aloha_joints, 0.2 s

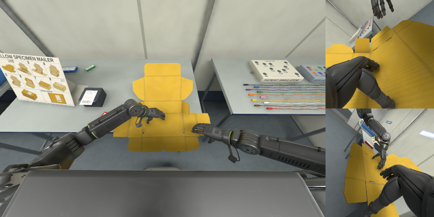R joints -3 84 -47 132 47 -7 -2, 306 -196 858, 17 23 -96, 51 81 28, 81, tips 13 -11 103, 18 89 104, 3 90 105, -11 91 102, -24 88 86. L joints 28 34 -56 100 59 -54 -28, 426 43 792, 1 -3 -100, -28 96 -4, 81, tips 12 11 102, 18 -89 104, 3 -90 105, -11 -90 102, -24 -88 86. Torso joints 757. Base. Head 0 57. Camera 118 0 1414, 54 0 -84, 0 -100 0
[0.492, 0.585, -0.971, 1.750, 1.034, -0.949, -0.496, 1.00, 0.012, 0.011, 0.102, 0.018, -0.089, 0.104, 0.003, -0.090, 0.105, -0.011, -0.090, 0.102, -0.024, -0.088, 0.086, -0.054, 1.460, -0.821, 2.306, 0.827, -0.124, -0.035, 1.00, 0.013, -0.011, 0.103, 0.018, 0.089, 0.104, 0.003, 0.090, 0.105, -0.011, 0.091, 0.102, -0.024, 0.088, 0.086, 0.757, 0.000, 0.000, 0.000, 0.005, 1.003]

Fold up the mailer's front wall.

[0.483, 0.578, -0.977, 1.725, 1.040, -0.932, -0.515, 0.91, 0.014, 0.006, 0.103, 0.018, -0.089, 0.104, 0.003, -0.090, 0.106, -0.011, -0.090, 0.102, -0.024, -0.088, 0.086, -0.588, 1.331, -0.419, 2.283, 0.496, 0.023, 0.117, 1.00, 0.013, -0.011, 0.103, 0.018, 0.089, 0.104, 0.003, 0.090, 0.105, -0.011, 0.090, 0.102, -0.024, 0.088, 0.086, 0.756, 0.000, 0.000, 0.000, 0.005, 1.003]
